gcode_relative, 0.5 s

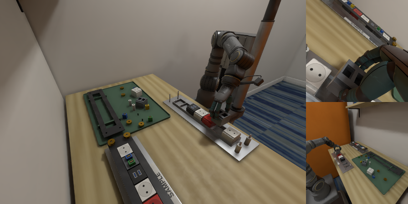R 351 304 98, 1 17 -99, 100 0 1, 46, tips 14 10 105, 18 69 105, 4 69 105. Base. Camera 790 554 453, -40 -73 -55, -87 50 -3

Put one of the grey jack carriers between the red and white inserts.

G91 G1 X-0.8 Y1.3 Z-2.5 A0.1 B0.3 C0.2 S32.1
